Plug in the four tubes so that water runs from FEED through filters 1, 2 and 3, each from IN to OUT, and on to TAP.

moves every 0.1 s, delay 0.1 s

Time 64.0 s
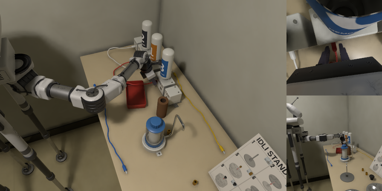C550 R521730472535593514538500407030e453670388

R476479496500491500500e491487482
R466483496500486501500e489490478
R456491497500479501500e486497472
R449496498501474501500e484502470
R445501498501471502500e483508469
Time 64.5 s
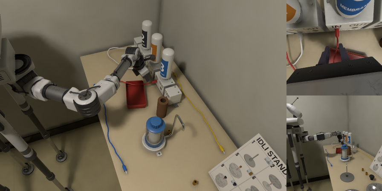C550 R507721470531593520555500417030e448665378

R444501499500470502500e484507473
R444501499500470501500e485508477
R443501499500470501500e486508480
R443501499501470502500e487511482
R443501499501470502500e488509485
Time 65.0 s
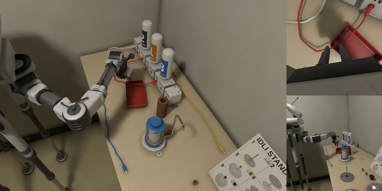C550 R479721469517593533589500455030e440669365

R443501499500470501500
R444501499500470501500
R444500499500470501500e495509494
R445501499500471502500e497508495
R451501498500474501500e498506498
